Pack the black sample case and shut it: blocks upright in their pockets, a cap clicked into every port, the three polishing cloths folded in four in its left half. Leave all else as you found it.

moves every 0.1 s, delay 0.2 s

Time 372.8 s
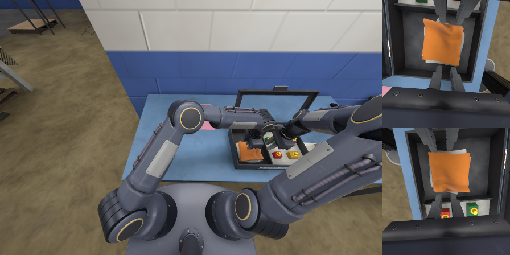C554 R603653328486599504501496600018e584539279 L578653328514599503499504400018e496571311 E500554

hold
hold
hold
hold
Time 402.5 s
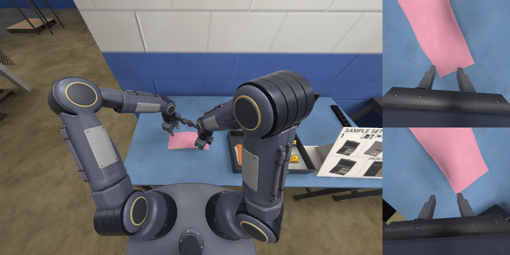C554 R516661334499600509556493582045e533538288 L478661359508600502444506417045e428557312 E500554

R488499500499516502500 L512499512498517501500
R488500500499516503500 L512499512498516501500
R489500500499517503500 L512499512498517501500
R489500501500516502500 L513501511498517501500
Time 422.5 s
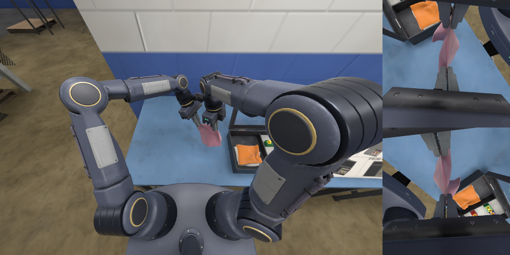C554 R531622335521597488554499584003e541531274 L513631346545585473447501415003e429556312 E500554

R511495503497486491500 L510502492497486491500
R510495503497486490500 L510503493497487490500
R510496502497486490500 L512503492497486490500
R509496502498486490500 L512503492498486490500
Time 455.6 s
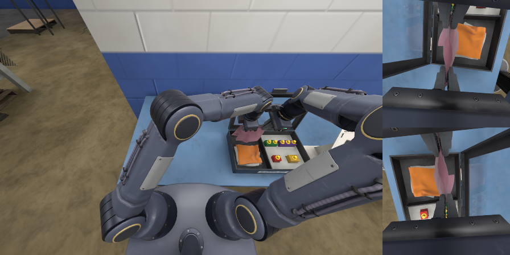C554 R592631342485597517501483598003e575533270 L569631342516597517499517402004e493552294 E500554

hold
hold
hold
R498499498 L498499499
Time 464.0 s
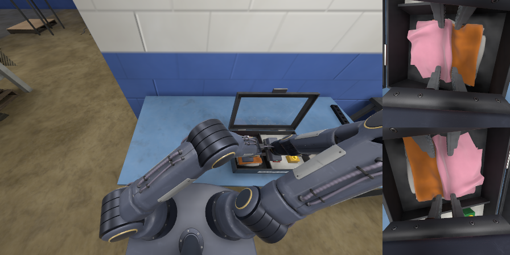C554 R600670327493595530498470595018e594544277 L577673327524592530502530405023e512564284 E500554

R499495489497501501500 L499495489497500501500
R499493490496500501500 L499492490496500501500
R499490491495500502500 L499488491495500501500
R499486493495500502500 L498484493494500502500
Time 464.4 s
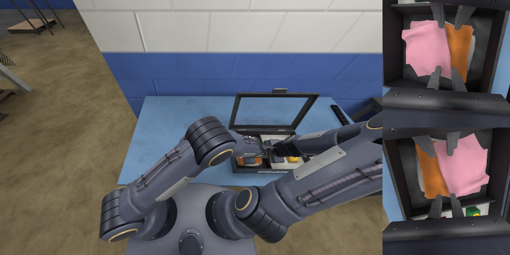C554 R600668323491596525499475597018e591542276 L577670322523594525501525403023e510562285 E500554

R499482496494500502500 L498480495494501503500
R498479500493500503500 L498476500493500503500
R497476504492500503500 L498474504492500503500
R497477506492500502500 L497475507492500502500
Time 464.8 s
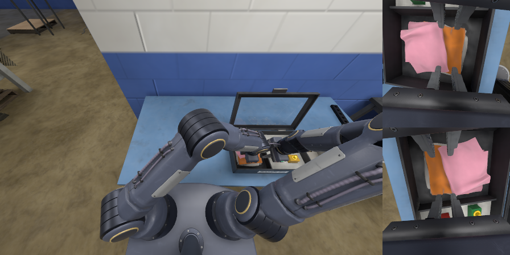C554 R600661321488598516500483599018e587539273 L577662321519597516500516401023e506560289 E500554

R497480506493500502500 L497478507494500502500
R497484505495500502500 L497483505496500501500
R498490503497500501500 L498490502497501501500
R498495501 L498495502
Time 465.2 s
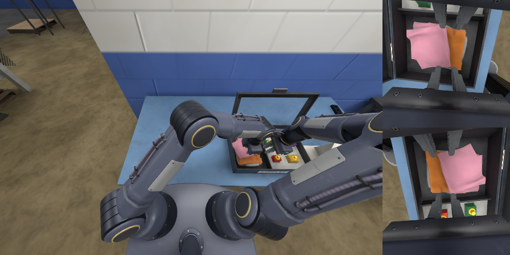C554 R599653324485599506500494600018e585537272 L576653324516598507500507400023e501559294 E500554

L499498500
R499499500
hold
R499499499500500500518 L499500500500500500478
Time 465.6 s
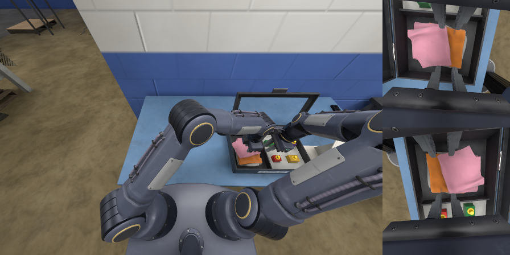C554 R599652325484599505500495600018e584537272 L576652324516599505499506400023e501560295 E500554

R499499499 L498501502501499501500
R500498500 L496502504502499502500
R501497500 L494503507504500503500
R501497501 L491505512505499505500
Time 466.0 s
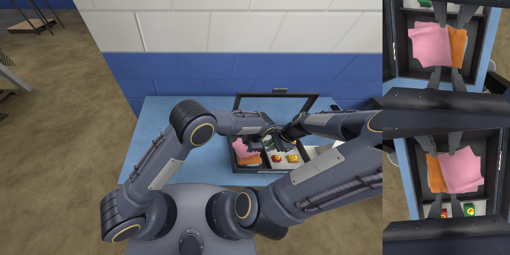C554 R599652325484599505500495600026e584537273 L575653326513599507499507400014e502560295 E500554

R502496501500500501500 L489508516507499506500
R503495502499500501500 L488509518508499507500
R504494502 L488510517508499508500
R504494503499500501500 L489510517508499507500
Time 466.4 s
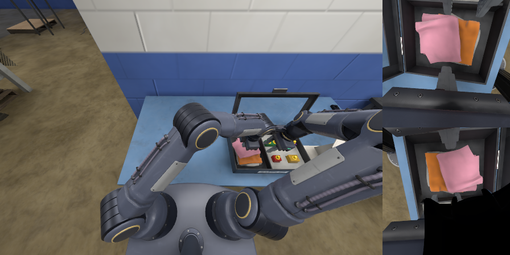C554 R601650326483599504501496600036e585538273 L571656332505599516500516401000e505562294 E500554

R505493503 L491512516507498506500
R505493504499500501500 L494513514507498506500
R506492504 L496514512506499505500
R506492503499500501500 L497515511506499505500
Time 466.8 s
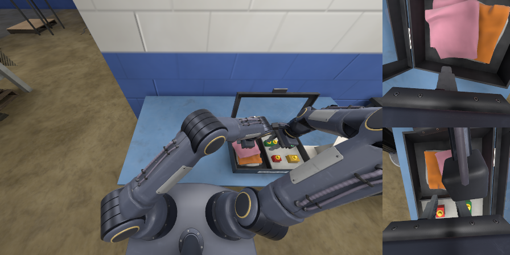C554 R603648327482598503500497600036e585538274 L568662339495596526500526404000e510567292 E500554

R506492503 L498516510506499504500
R506493504499500501500 L499517509505499504500
R505493504 L499515508504499503500
R505493504499500501500 L498515508504499503500
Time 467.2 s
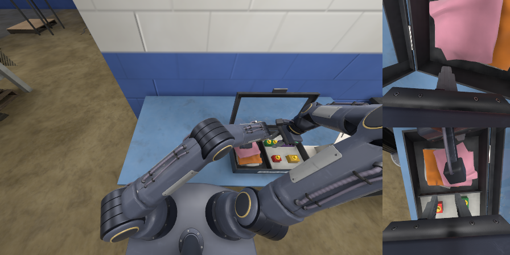C554 R606645329481598502501498600036e586539275 L568669344488593533499534406000e515574291 E500554

R504494502 L499514505504499502500
R503495501 L499513503
R502496501500500500500 L499511502502500500500
R501497501 L499509502
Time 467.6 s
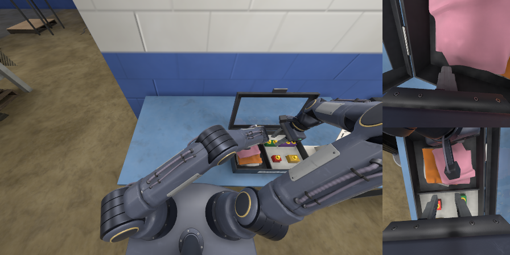C554 R609642331480598501501499600036e586539276 L567676347484591538499538408000e518580291 E500554

R501497501 L499506500
L499503500
hold
L499500499
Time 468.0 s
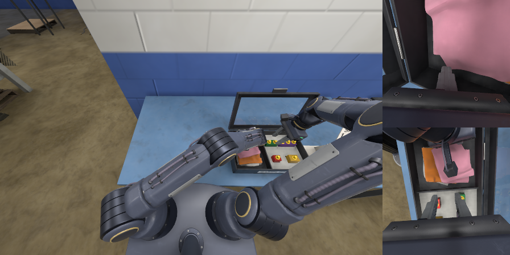C554 R609642332480598500501500600036e586539277 L567678348484591539499539408000e519583291 E500554

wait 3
L499501499
L499504499
L499505499
L499504499
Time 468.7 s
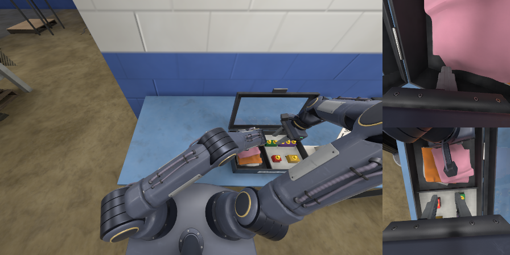C554 R609642332480598501501500600036e586539277 L567679348485591539499539408000e520583291 E500554

L499502499
L499501499
L499501499
hold
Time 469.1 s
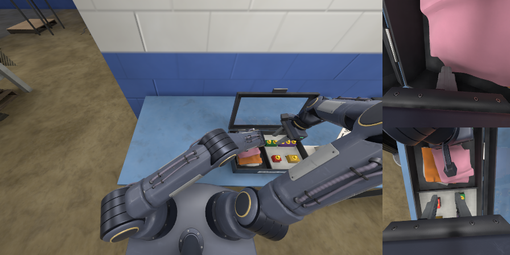C554 R609642332480598501501500600036e586539277 L567681348485591539499539408000e520584291 E500554

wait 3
L499500500
L499500501
L499500502
L500500503
L500501503
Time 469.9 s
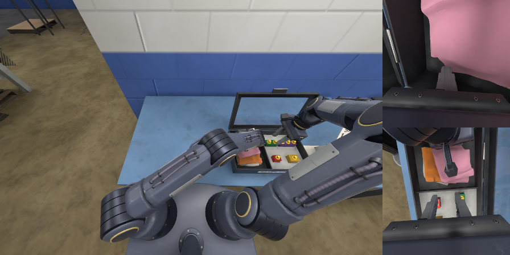C554 R609642332480598501501500600036e586539277 L568681348485591539499539408000e520585292 E500554

L500500503
L500500503
L500501503
L500501503
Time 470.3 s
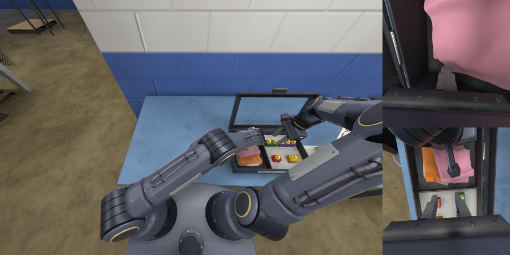C554 R609642332480598501501500600036e586539277 L568681350485591539499539408000e520586293 E500554

L500500504
L500500504
L501500504
L501500503
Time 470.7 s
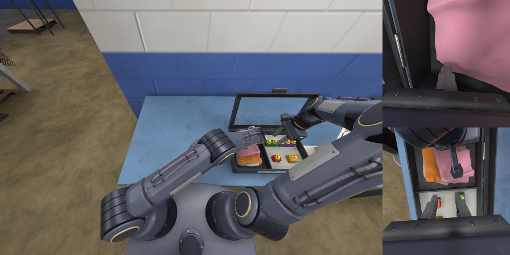C554 R609642332480598501501500600036e586539277 L569681352485591539499539408000e520588294 E500554

L500500503
L500500503
L500500503
L501500503
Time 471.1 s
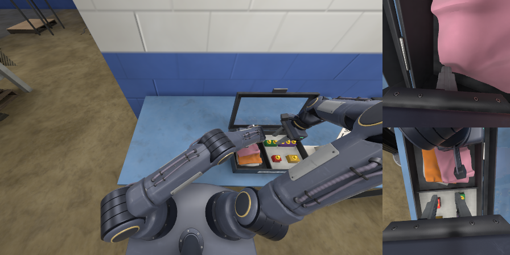C554 R609642332480598501501500600036e586539277 L570681354485591539499539408000e520590295 E500554

hold
hold
hold
L499499499
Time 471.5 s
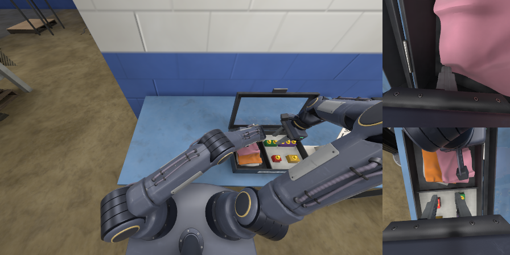C554 R609642332480598501501500600036e586539277 L570681355485591539499539408000e520591295 E500554

L499497499
L499494499
L499491499
L499488498
L499486496499500499540
L499484494498500498500
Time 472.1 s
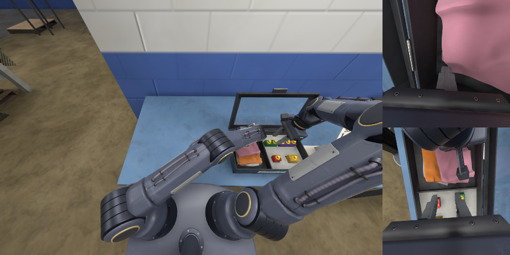C554 R609642332480598501501500600036e586539277 L570679355485591539499539408000e519588295 E500554

L499482493497501498500
L500480490495501497500
L500478488494501496500
L499476487493501496500
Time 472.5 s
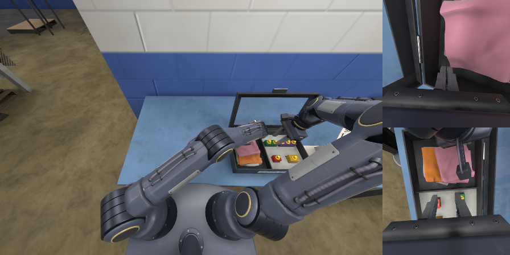C554 R609642332480598501501500600036e586539277 L570672352487593536499536407016e517581295 E500554

L498477485492502495500
L496476485491502493500
L494476483490501493500
L491476483489501492500
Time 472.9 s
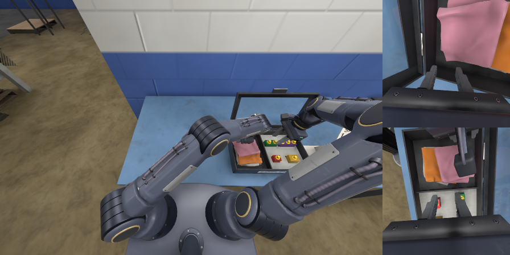C554 R609642332480598501501500600036e586539277 L570662347495597525499525403040e509571297 E500554

L490477482488501491500
L490480484489501492500
L492483486491501493500
L494487490493501495500
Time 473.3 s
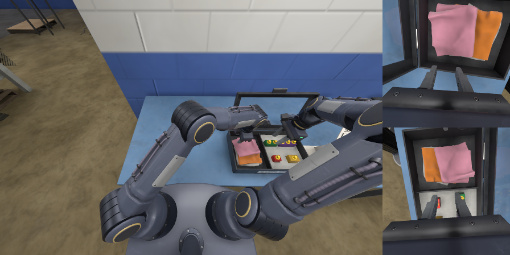C554 R609642332480598501501500600036e586539277 L567652340507599509500509400040e498561300 E500554

L495492493495501497500
L497496496
hold
hold
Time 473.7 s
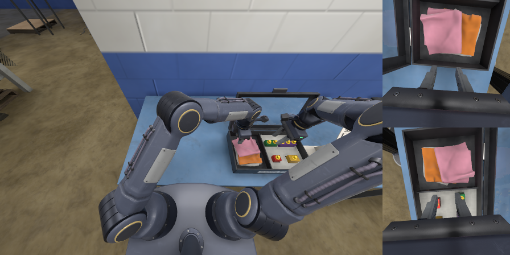C554 R609642332480598501501500600036e586539277 L565648336514599500499500400040e493558302 E500554

hold
R499493501 L493499498500498500520
R500486503502500499500 L486499498500497500500
R500476507504500497500 L477498497500495501500
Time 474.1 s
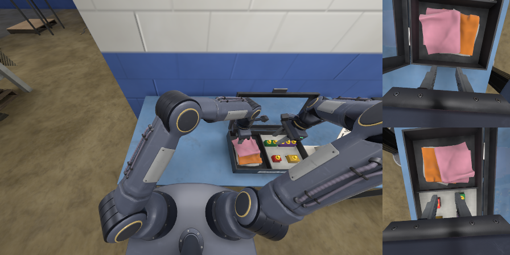C554 R609640332480598501501499600036e586539276 L563648336514599500501500400040e492558302 E500554

R501468510505500496500 L469497496500493501500
R502459513506501495500 L460497494500491502500
R502454515508501494500 L455497494500489502500
R502452517508501494500 L451497494499488502500
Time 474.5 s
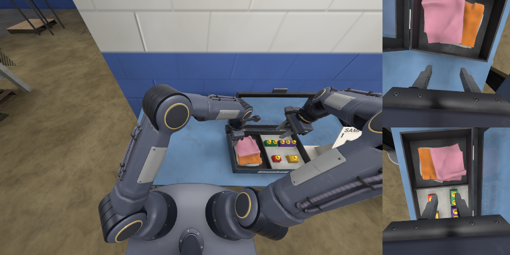C554 R610628336485599508501492600036e584536270 L551647334512599501510500400060e484551300 E500554

R501454517508500495500 L451497494499488503500
R502459521508500495500 L451497494499489503500
R502463525508501495500 L451497493500489502520
R500470529508501496500 L452498493499488502500
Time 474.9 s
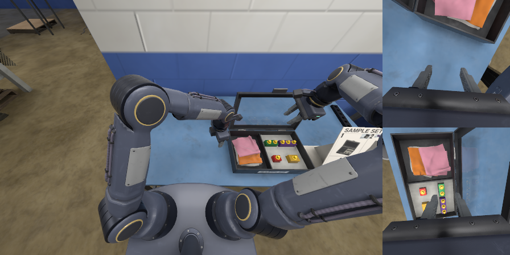C554 R612608345493598520501480598036e582534264 L531646332508600502527500404060e472542295 E500554

R500475531508501497500 L452498493499488503500
R500479532507501497500 L452499493499488503500
R499482533506501498500 L451499492499489502500
R499487532505500499500 L451499492499489502500
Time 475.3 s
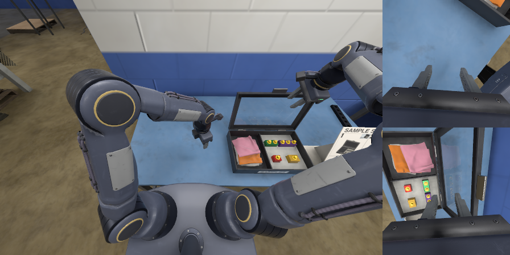C554 R613596360499595531501469595036e582535269 L507645329505600502546500411080e461537290 E500554

R499491529504500499500 L452499492499488502500
R500494527 L453500492499488502500
R499496527502500499500 L453500492499489502500
R499498525502500500500 L458499493499490501500
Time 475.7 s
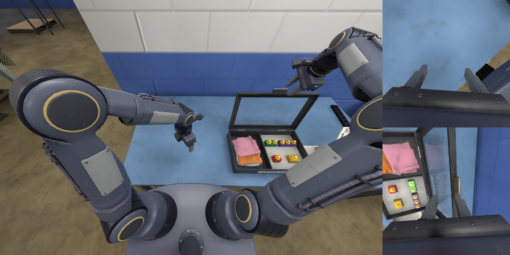C554 R613593372500594535501465594036e582538279 L489645327502600502559500419080e449533283 E500554

R499497521502500500500 L464499494499491501500
R500497514 L475500495499494502500
R500498509 L484500496499496501500
L492499498
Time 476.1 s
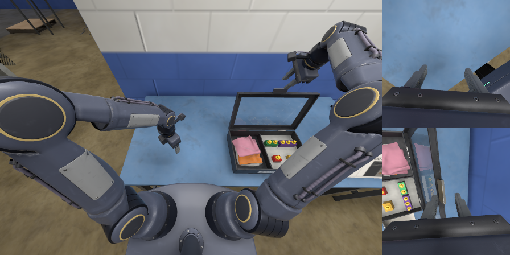C554 R613592381500593537501463593036e583542287 L475645324501600500569500428080e441532278 E500554

hold
hold
R499499499
hold
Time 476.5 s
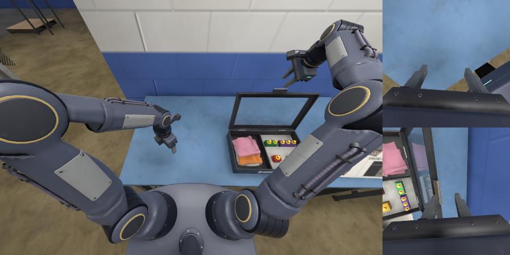C554 R613592383500593537501463593036e583542288 L473645324501600500570500429080e440532277 E500554

hold
L500500499
L500500500
hold
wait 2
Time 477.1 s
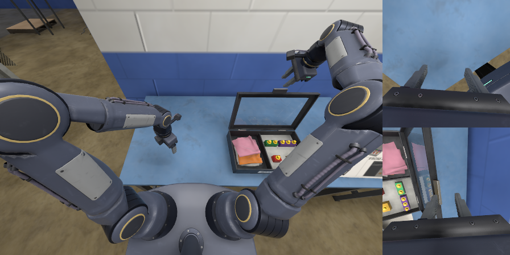C554 R613592383500593537501463593036e583542288 L473645324500600500570500429080e440532278 E500554

R499500498500500500503
R499501497
R499502497
R499503497
R499504496
R499504496
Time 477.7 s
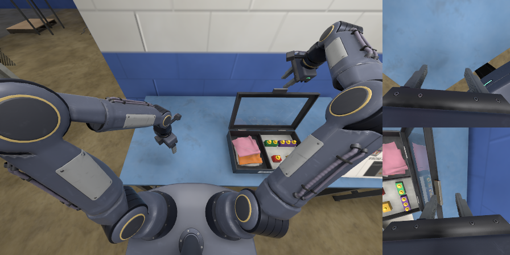C554 R613593382500593537501463593039e583542288 L473645324500600500570500429080e440532278 E500554

R499504496
R499504496
R500504496
R500504496
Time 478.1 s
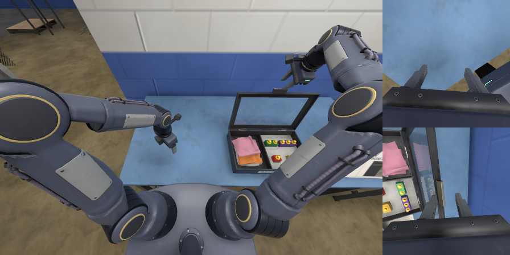C554 R613596381500593537501463593039e583541286 L473645324501600500570500429080e440532278 E500554

R499505497
R499504498
R499504498
R499505498
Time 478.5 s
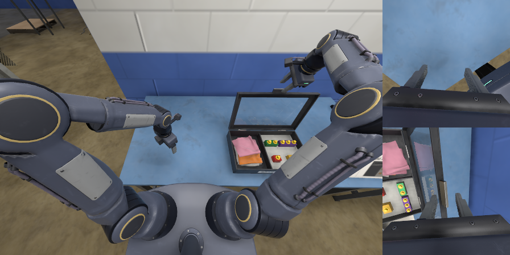C554 R613598380500593537501463593039e583541285 L473645324501600500570500429080e440532278 E500554

R499505499
R499504500
R499504500
R499505500
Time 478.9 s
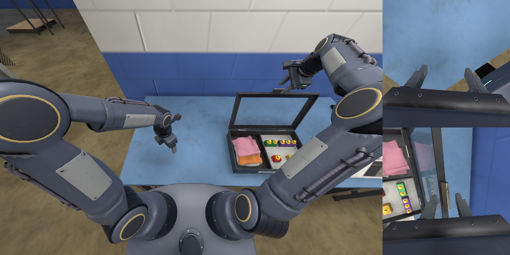C554 R613600380500593537501463593039e583541286 L473645324500600500570500429080e440532278 E500554

R499505501
R500504501
R500504501e497501504
R499504501
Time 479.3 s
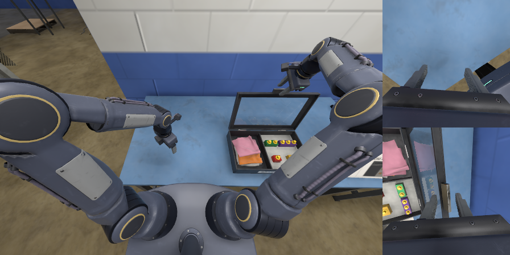C554 R613603381500593537501463593039e584542286 L473645324501600500570500429080e440532278 E500554

R498504501
R499504501
R499504501
R499504501
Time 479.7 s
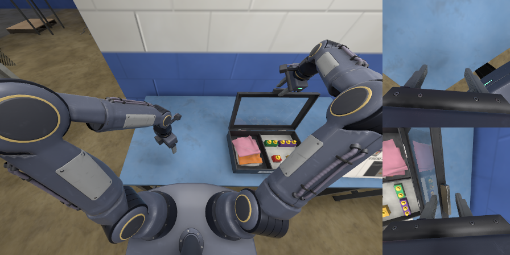C554 R613605382500593537501463593039e583542288 L473645324501600500570500429080e440532278 E500554

R499504501
R500503501
R499502500
R499500499
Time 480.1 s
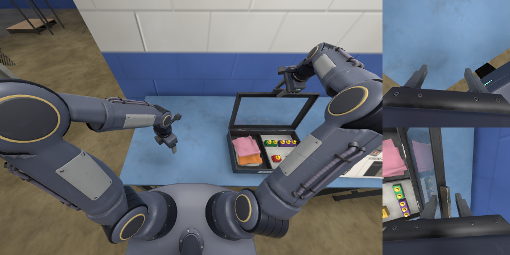C554 R613607383500593537501463593039e583543289 L473645324501600500570500429080e440532278 E500554

hold
hold
R499497496
R499495493501500500497
R499495488
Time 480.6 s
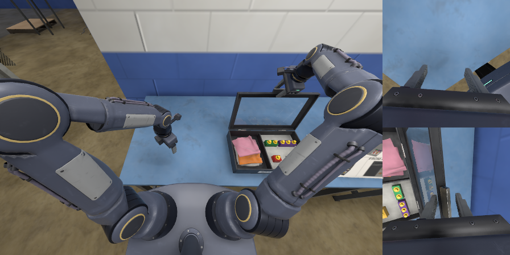C554 R613608383500593537501463593039e583543288 L473645324501600500570500429080e440532278 E500554

R499495485500500500500
R499495483
R499496481500500500494
R499497481
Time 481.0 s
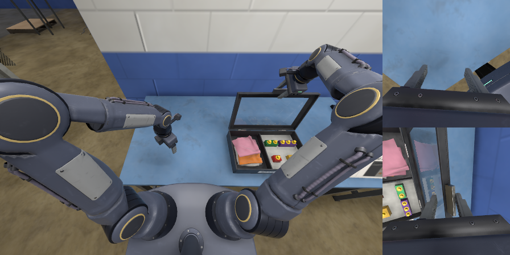C554 R613606378500593538501462593036e583540283 L473645324500600500570500429080e440532278 E500554

R499498481
R500498481
R500499481
R499499481
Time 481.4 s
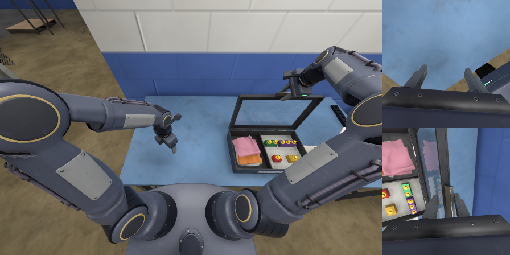C554 R613605370500592538501462592033e583537276 L473645324501600500570500429080e440532278 E500554

R499499481500500500497
R499500481501500500500
R499500481
R499500481501500500500
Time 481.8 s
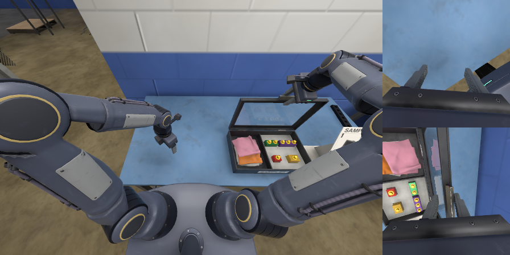C554 R613605363500592538501462592033e582535268 L473645324500600500570500429080e440532278 E500554

R500501481502500500500
R500502480
R499502479501500500500
R499502480501500500500
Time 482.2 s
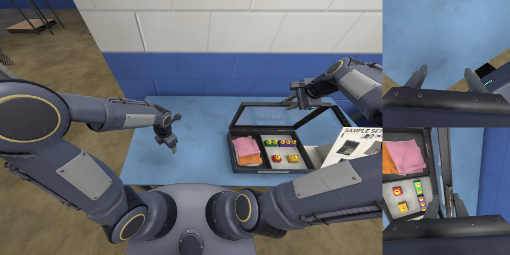C554 R613605355500591541501459591030e581534260 L473645324501600500570500429080e440532278 E500554

R499503480502500500500
R499504480502500500500
R499504480502500500506
R499504481502500500500
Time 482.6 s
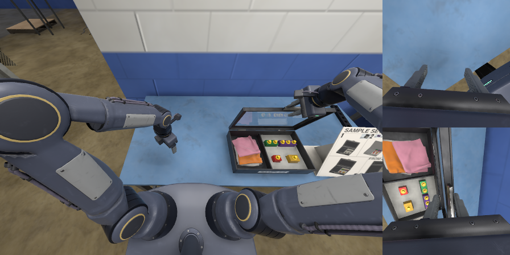C554 R613607346500590543501457590030e580533252 L473645324500600500570500429080e440532278 E500554

R500505482503500500511
R500506482503500500500
R499506484
R499503490501500499500
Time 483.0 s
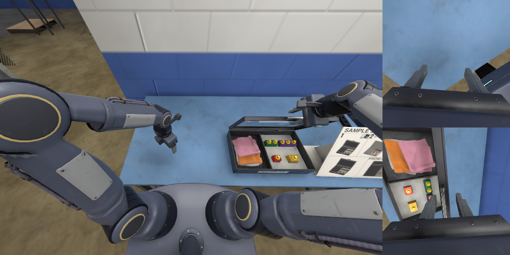C554 R613609339500589546501454589041e578533245 L473645324501600500570500429080e441532278 E500554

R499501496
hold
hold
R499503493501500500504
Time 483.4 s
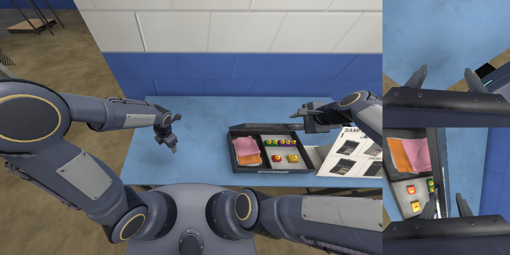C554 R613611335501588547500453588041e578533242 L473645324500600500570500429080e440532278 E500554

R499507486503500500506
R499509482503500500500
R499509482503500500509
R500511482503500500500
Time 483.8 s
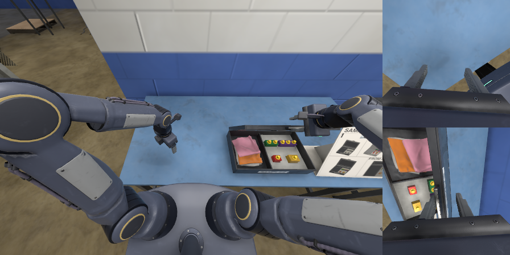C554 R612613332501587550501450587041e576533238 L473645324501600500570500429080e441532278 E500554

R500511484503500500500
R499511484503500500500
R499512484503500500504
R499513485503500500500
